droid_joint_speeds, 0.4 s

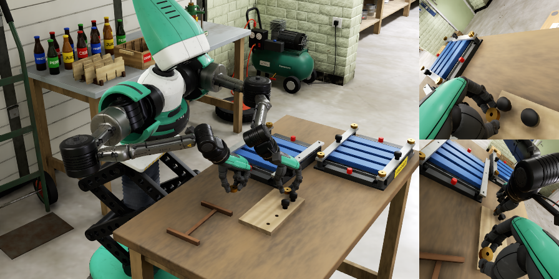R joints 121 85 -98 120 112 -63 -28, 461 -247 108, 0 1 -100, 49 87 0, 17, tips 15 32 124, 24 63 125, 6 64 125, -10 42 56, -22 41 51. L joints 103 -7 -90 67 55 -106 114, 576 -86 43, 0 0 -100, -70 -71 0, 17, tips 15 -31 124, 24 -63 125, 6 -63 125, -10 -40 62, -21 -39 57. Torso joints 146. Base. Camera 995 -1469 940, -40 80 -45, 90 44 0

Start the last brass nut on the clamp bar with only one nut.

[-0.05, -0.59, -0.03, -0.01, -0.26, 0.29, 0.57, 0.98, 0.000, 0.000, 0.000, 0.000, 0.000, 0.000, 0.000, 0.000, 0.000, 0.000, 0.000, 0.000, 0.000, 0.000, 0.000, 0.40, 0.50, -0.15, 0.56, 0.42, 0.02, 0.06, 0.98, 0.000, 0.000, 0.000, 0.000, 0.000, 0.000, 0.000, 0.000, 0.000, 0.000, -0.002, -0.009, 0.000, 0.000, -0.008, -0.001, 0.000, 0.000, 0.000]
